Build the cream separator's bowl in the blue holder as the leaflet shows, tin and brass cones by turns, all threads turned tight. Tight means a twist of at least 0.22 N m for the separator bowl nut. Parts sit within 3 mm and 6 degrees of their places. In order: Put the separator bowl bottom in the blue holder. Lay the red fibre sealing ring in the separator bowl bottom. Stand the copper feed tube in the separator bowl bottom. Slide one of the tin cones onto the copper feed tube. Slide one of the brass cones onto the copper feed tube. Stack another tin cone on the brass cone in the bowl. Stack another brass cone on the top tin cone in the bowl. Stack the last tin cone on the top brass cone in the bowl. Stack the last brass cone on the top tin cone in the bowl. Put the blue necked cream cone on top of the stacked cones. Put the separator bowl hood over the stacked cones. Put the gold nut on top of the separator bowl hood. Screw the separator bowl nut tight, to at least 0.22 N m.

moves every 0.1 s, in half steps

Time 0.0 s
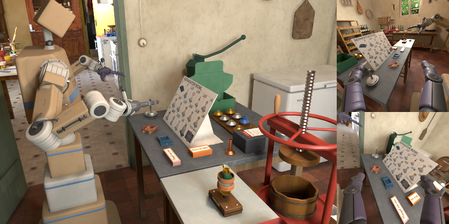C522 R466604539531528591593471477126t500426646i500574647e392601465 L411605678568518429428502431126t500575646i500426647e315614714

R497498500 L497498500
B499499496
B496495485
B493489470
B489484456
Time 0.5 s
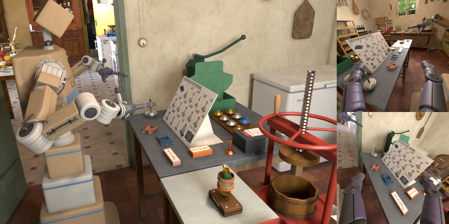C522 R461604529537528589591471471126t500426646i500574647e386601461 L415605672564518425424502435126t500575646i500426647e319614713

R499498493 B486481444
B483478433
B482476428
B481474425
B481474424
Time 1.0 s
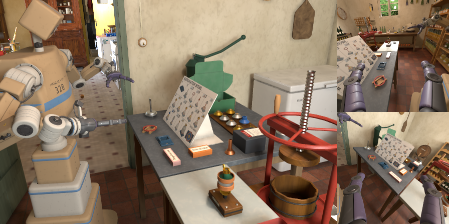C522 R437604489558528577581471449126t500426646i500574647e348601443 L427605638543518412410502456126t500575646i500426647e344614703

B482476429
B484479437
L499498504 B486481446
B490485458
B494491473
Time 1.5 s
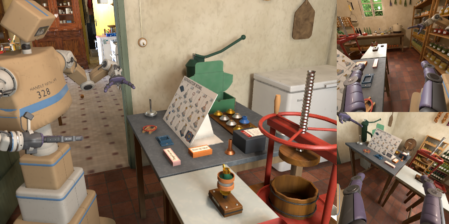C522 R411604462572527564570471434126t500426646i500574647e313601435 L430605611525518405403502475126t500575646i500426647e363614690

hold
hold
hold
hold
hold
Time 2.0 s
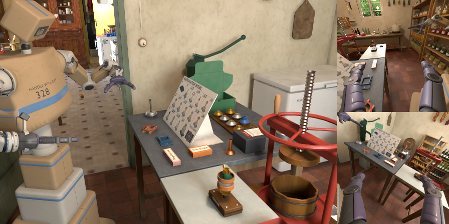C522 R410604462572528563569471434126t500426646i500574647e309601434 L431605610524518405403502476126t500575646i500426647e365614688

hold
hold
hold
R500504511500500497500 L501498496506504489500t500488500i500512500
R503510525501498496500 L506500489516508476500
R507522550503496492500 L510502484526512461500t500489500i500511500
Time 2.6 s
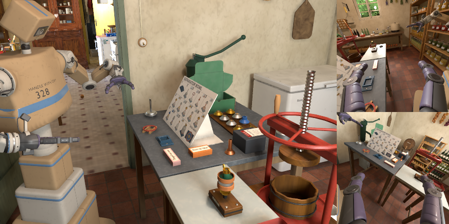C522 R410605464572526564569471434126t500426646i500574647e309603435 L431605609523521405403510479114t500565647i500435647e367612689

R511528574503492486500 L514502483531516449500t500493499i500510499
R515526592504490479500 L514504486534518444500t500494500i500511500
R516516596504488476500 L514506492536520445500t500494500i500511500
R514506588504488479500 L518508496544524434500t500494500i500512500
R510498572503490486500 L524510502553528422500t500493500i500512500
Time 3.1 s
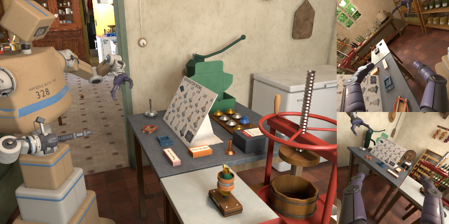C522 R415611486569512571569461439126t500426646i500574647e312615443 L436608606522539411420560506089t500555646i500450647e378603692

R505498548501494493500 L528512511558534417500t500493500i500512500e542442514
R503498528500498494500 L530514521561536420500t500492500i500512500e532440516
R500498514 L528514531560534427500t500492500i500512500e524442513
R499496507501498499500 L527514535557532432500t500492500i500512500e518446510
L525514540554532441500t500492500i500511500e514454509
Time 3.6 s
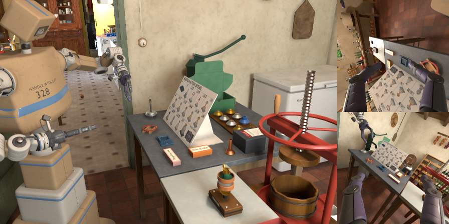C522 R416610493568509573569459441126t500426646i500574647e315618446 L444613612534562430483578561060t500544646i500467647e385588696

R497498500 L524512544554532447500t500490500i500505500e508460509
L524512552558534448500t500488500i500504500e503466508
L521514558562536449500t500488500e500466508
L517514559561538454500t500497499i500508498
L515514558560538461500t500487496i500522492e497478506
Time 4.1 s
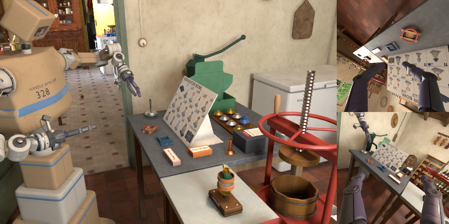C522 R416610493568509573569459441126t500426646i500574647e315618445 L451617626548574453536533587037t500529646i500475647e386579698

L512516561562538464500t500495499i500506499e497480506
L510518564567542465500t500486497i500514496
L504524572575550468500t500503502i500487504e491488506
L498528578582556472500e487486507
L493532575585558478500e492492503
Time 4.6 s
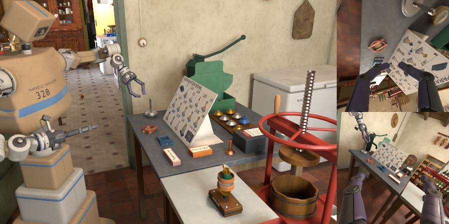C522 R416610493568509573569459441126t500426646i500574647e315618445 L454623645557579480570466563025t500523645i500481645e383574700

L487536572586562485500
L481538566586564493500
L477542565586566499500
L471540559582568506500
L469538554578566510500
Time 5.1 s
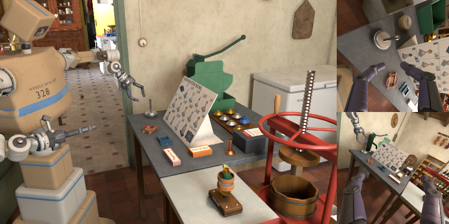C522 R416611493568509573569459441126t500426646i500574647e315618445 L450634663559581507580444478034t500525646i500475646e380574701

L469534545572562513500
L470530538564556513500
L476520527548542512500
L480514520535532510500
L483512517534532511500
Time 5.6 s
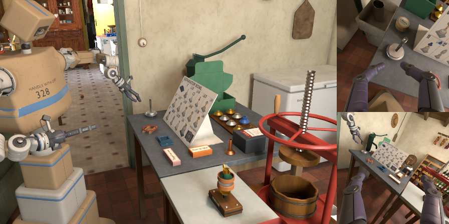C522 R416610493568509573569459441126t500426646i500574647e315618445 L444641672557579522561477424034t500525646i500475646e379575702

L480514523538534513500
L482512518531528511500
L487506513518518507500
L493502507508508503500
L494500503504502501500
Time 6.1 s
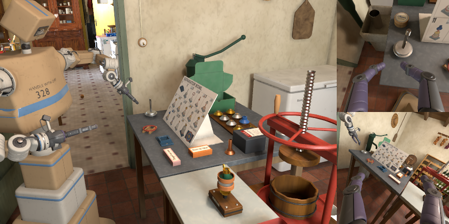C522 R416610493568509573569459441126t500426646i500574647e315618445 L441644676556578528545500410034t500525646i500475646e378575702

hold
hold
hold
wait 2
R496496499 L497494500
hold
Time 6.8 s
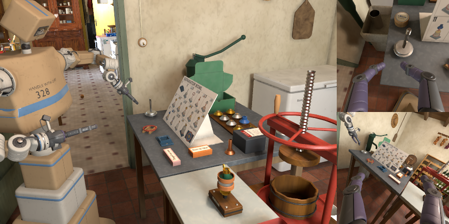C522 R416610493568509573569459441126t500426646i500574647e315618445 L440644676556578528545501410034t500525646i500475646e378576702

hold
hold
L503500497500508500500
L510500493500516500500
L517498489500526497500
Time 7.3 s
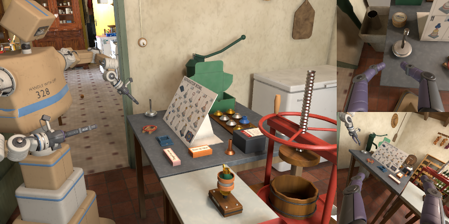C522 R416610493568509573569459441126t500426646i500574647e315618445 L441644676557578526540501408034t500525646i500475646e376574703

L523498486499532496500
L521496490499528496500
L516494493500520497500
L507494496500512497500
L503496497499506499500
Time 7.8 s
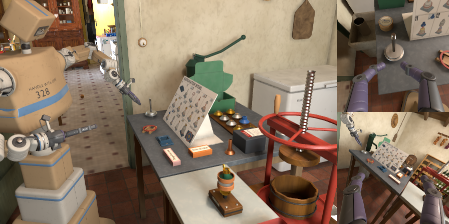C522 R416610493568509573569459441126t500426646i500574647e315618445 L446644673563577514521500402034t500525646i500475646e370566705

hold
hold
hold
L508506500
L523518503
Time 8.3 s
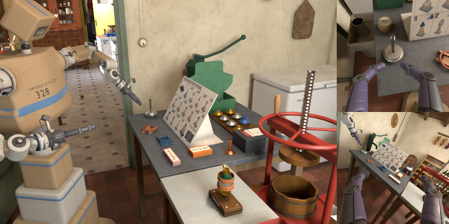C522 R416610493568509573569459441126t500426646i500574647e315618445 L448645673563577513520500402034t500525646i500475646e370567705

L541534507
L554544509
L555544510
L548538509
L537528506
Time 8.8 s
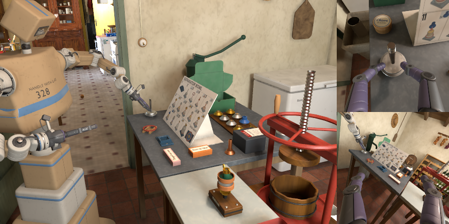C522 R416610493568509573569459441126t500426646i500574647e315618445 L461657676563577513520500402034t500525646i500475646e377578702

L524518504501502499500
L511506503
hold
hold
Lt500495500i500505500
hold
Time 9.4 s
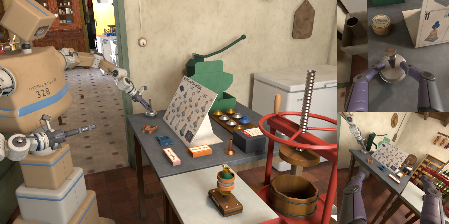C522 R416610493568509573569459441126t500426646i500574647e315618445 L464658676563577512519500402030t500523646i500477646e378581701

hold
Lt500495500i500505500
Lt500495500i500505500
hold
Lt500495500i500505500
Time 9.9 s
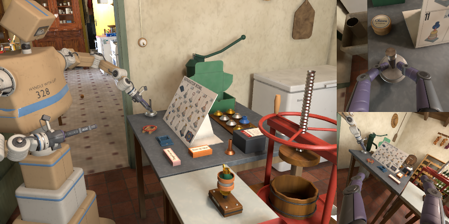C522 R416610493568509573569459441126t500426646i500574647e315618445 L464658676563576512519500402016t500516646i500483646e378581701

L499498499t500495500i500505500
Li500505500
Lt500495500i500505500
Lt500495498i500508497
Lt500484492i500524488
Lt500474484i500538475
Lt500471482i500541471
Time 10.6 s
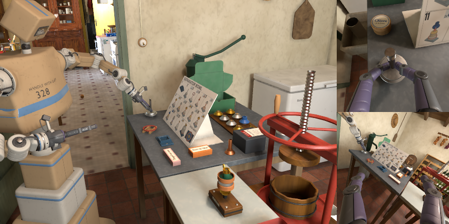C522 R416610493568509573569459441126t500426646i500574647e315618445 L464659676563576512519500402005t500510645i500489646e379582701

L497494500t500471482i500541471
L497482497
L500470492
L506464469500504500500
L512464443500510500500
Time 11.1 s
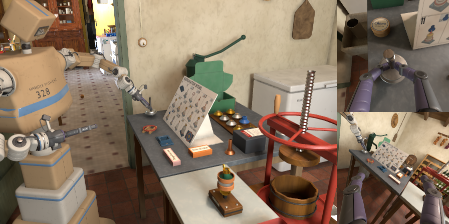C522 R416610494568509573569459441126t500426646i500574647e315618445 L464655674563577512518500402004t500510645i500489646e379581700

L519468417500514500500
L523474398500516500500
L526474390499518499500
L526474390499518499500
L525476391500518500500e568528444
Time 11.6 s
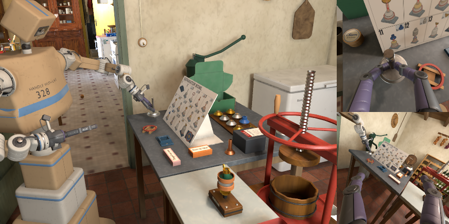C522 R416610493568509573569459441126t500426646i500574647e315618445 L471649648564577502504500400004t500510645i500489646e392590691

L526476393501518499500e570522437
L526476393501518499500e565518432
L525476394500518500500e561512431
L522476403500516500500
L519480414500514500500
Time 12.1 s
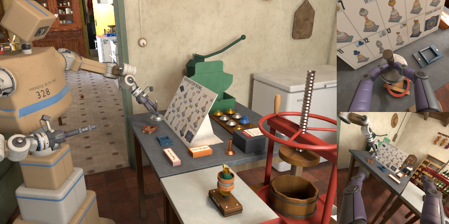C522 R416610493568509573569459441126t500426646i500574647e314618445 L478645620564577492488500401004t500510645i500489646e408594674

R496496501 L512484438499510499500
L507488462499506499500
L502492482
L499492493500502500500
hold
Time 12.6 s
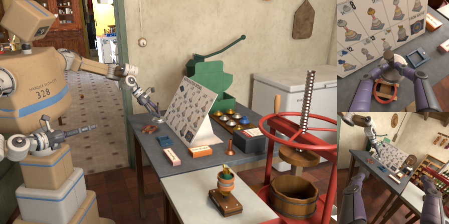C522 R416610493568509573569459441126t500426646i500574647e314618445 L480643610563577489482500402004t500510645i500489646e413595667

hold
hold
hold
L501498490500506500500
L506500477500514500500
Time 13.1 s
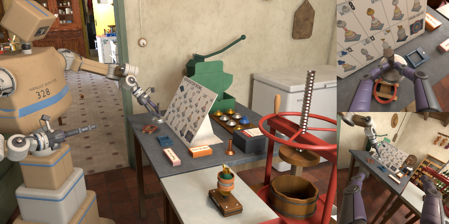C522 R416610493568509573569459441126t500426646i500574647e314618445 L480643610563577488481500402004t500510645i500489646e413595667

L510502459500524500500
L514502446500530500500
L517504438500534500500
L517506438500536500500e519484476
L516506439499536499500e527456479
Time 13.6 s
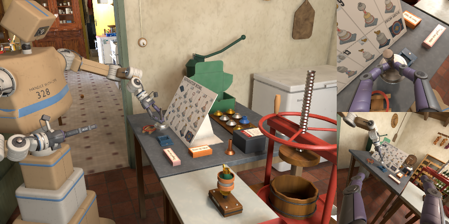C522 R416610493568509573569459441126t500426646i500574647e314618445 L484646595557577472456501410004t500510645i500489646e416594662

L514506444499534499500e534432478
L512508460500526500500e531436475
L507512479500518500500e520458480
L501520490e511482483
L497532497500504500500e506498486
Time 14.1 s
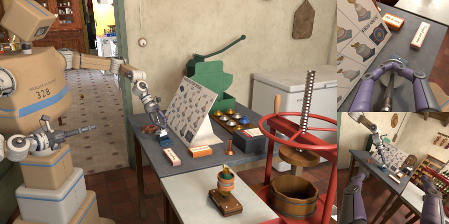C522 R416610493568509573569459441126t500426646i500574647e314618446 L487650585550577461438501421000t500504643i500495644e421582657

L500532500t500477486i500535475e504508484
L496530501t500507504i500498504e503508489
L494520503t500508504i500499503e501506493
L497516503t500513503i500488502e501506493
Lt500510501i500486501
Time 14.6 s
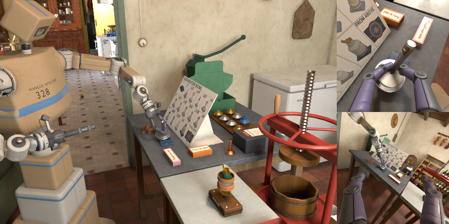C522 R416610493568509573569459441126t500426646i500574647e314618445 L488656584551577460438501422000t500512646i500495645e422583655

L494510506i500483502
Lt500503500i500482503
Li500482504
Li500481505
Li500480505
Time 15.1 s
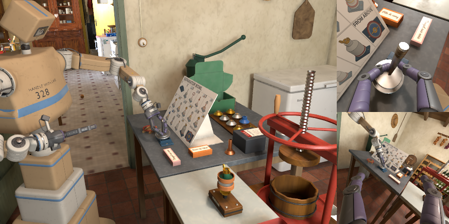C522 R416610493568509573569459441126t500426646i500574647e315618445 L487656583551576460438501422013t500519646i500489643e422583655

L500512511i500479506
L500516511i500478506
Li500478506
Li500476507
Li500475507
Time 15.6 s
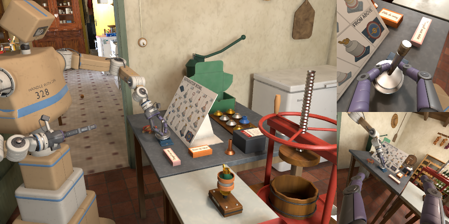C522 R415610493568509573569459441126t500426646i500574647e315618445 L487656583551576460437501422014t500519646i500488643e422583655

Li500474507
Lt500506500i500467506
L501508513i500465505
L504500510503498503500i500463505e506486492
L503496508506496503500i500465503e509478486
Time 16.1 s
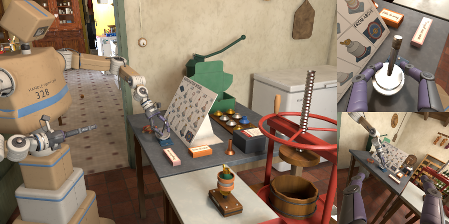C522 R416610493568509573569459441126t500426646i500574647e315618445 L488656584551577461438502422046t500524646i500462649e422582654

L497492503507492501500e511476477
L492486497516488499500i500507499e514474463
L489488500523482497500i500522499e517470446
L490490501528478497500i500524498
L492490503530478496500i500517498
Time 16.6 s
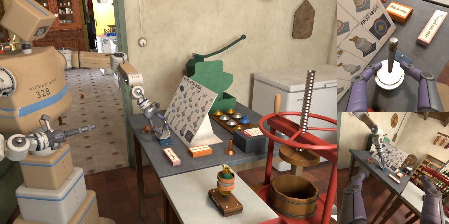C522 R416610493568509573569459441126t500426646i500574647e314618446 L487654584556581483449517415038t500525646i500470648e426575645

L492490503530478496500
L493490501527478496500
L493492501521484499500
L493494501516490499500
L494496503507494499500
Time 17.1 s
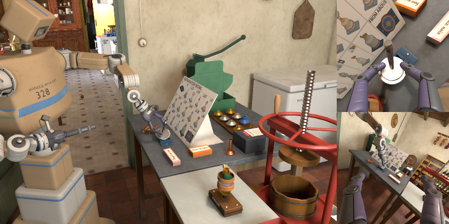C522 R416610493568509573569459441126t500426646i500574647e314618446 L486653584559580505462534414032t500525646i500476647e427574628

L497498503504496499500
hold
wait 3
L497498503
L496498504
hold
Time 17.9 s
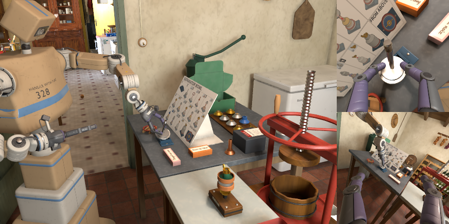C522 R416610493568509573569459441126t500426646i500574647e314618446 L485653585559580507463535414032t500525646i500476647e426574626

hold
hold
L500498503501498504500t500496499i500505499
L501500504503496511500t500488496i500518494
L504502507504494518500t500495499i500508498
L504502507506492520500t500487496i500519493
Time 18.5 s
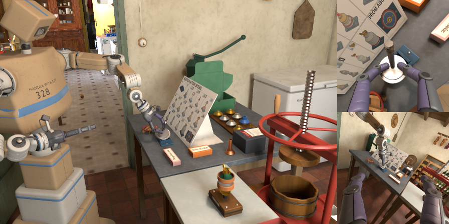C522 R416610493568509573569459441126t500426646i500574647e314618446 L486653585553584510463534414013t500516644i500487643e426574622

L503502506506492517500t500505502i500492503
L499500504504494513500
L497498503501498507500t500509503i500487505
Lt500504501i500494502
Lt500501500i500498500
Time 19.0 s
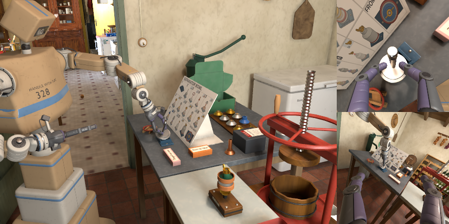C522 R416610493568509573569459441126t500426646i500574647e314618446 L486654586544589515463533413028t500522646i500478647e424574615

Lt500495500i500506499
L497498503
Lt500495500i500505500
Lt500495500i500505500
Lt500495500i500504500
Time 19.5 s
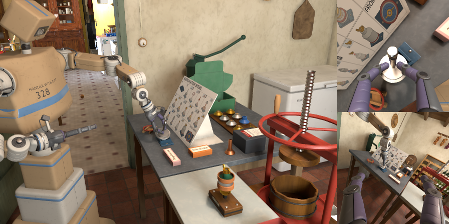C522 R416610493568509573569459441126t500426646i500574647e314618446 L486654586544589515463533413014t500515646i500485647e424574615

Lt500495500i500505500
Lt500499500i500505500
Li500505500
Lt500498499i500501499
Lt500486494i500517492
Lt500475487i500531481
Lt500468481i500540471
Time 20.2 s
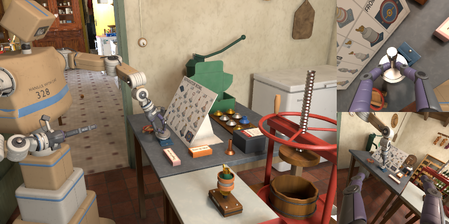C522 R416610493568509573569459441126t500426646i500574647e314618446 L486654586544589515463533413006t500512646i500490646e424574615

L497494503i500540471
L497484503
L499474504t500471482
L499472504494500497500
L496474504490500496500
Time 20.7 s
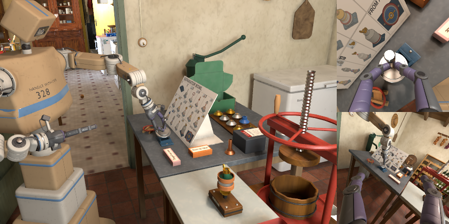C522 R416610493568509573569459441126t500426646i500574647e314618446 L487651586544589513463532413004t500511645i500490646e425572617

L496474507480500491500
L494476508473500487500
L494476508468500484500
L496478507466500486500
L496478507468500487500
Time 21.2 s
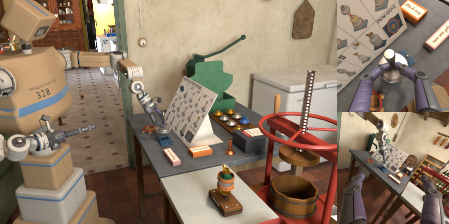C522 R416610493568509573569459441126t500426646i500574647e314618446 L486646587554584493465514407004t500511645i500490646e427571639

L496480507470500487500
L497482506477500489500
L496488504484500493500
L496490501492500497500
L499494501496500499500
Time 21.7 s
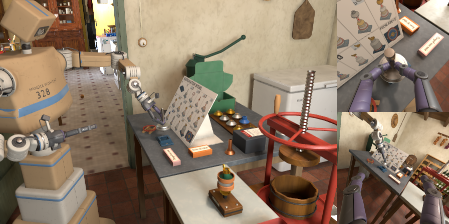C522 R416610493568509573569459441126t500426646i500574647e314618446 L486644587560577479466500406004t500511645i500490646e424574652

L499494501
hold
hold
L497496500500494500500
L497498500500486500500
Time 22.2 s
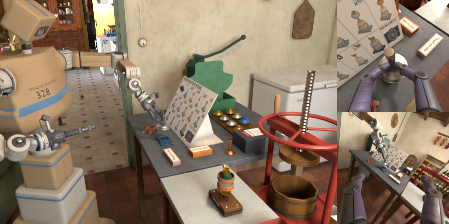C522 R416610493568509573569459441126t500426646i500574647e314618446 L486644587560577479467500405004t500511645i500490646e424574652

L499502496500474500500
L497504494501466499500
L499504493501462499500
L499504493501462499500
L500504494500462500500
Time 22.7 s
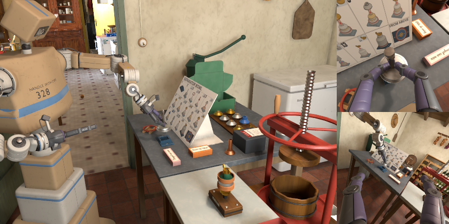C522 R416610493568509573569459441126t500426646i500574647e314618446 L487646586564577497496500400004t500511645i500490646e426576638

L499504496500464500500
L499506496503464500500
L499504493503462500500
L499502493501464499500
L499502496501466499500
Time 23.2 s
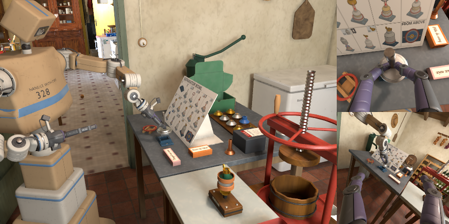C522 R416610493568509573569459441126t500426646i500574647e314618446 L487648585561577519528501404004t500511645i500490646e425579619

L499502499500474500500
L497500500500484500500
L496496501500492500500
L496494501501496499500
hold
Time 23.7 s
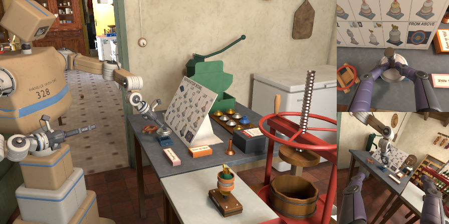C522 R416610493568509573569459441126t500426646i500574647e314618446 L487650584557577528542502409004t500511645i500490646e422579609

hold
hold
L497500503499496499500
L496506501499490499500
L496510501500488500500
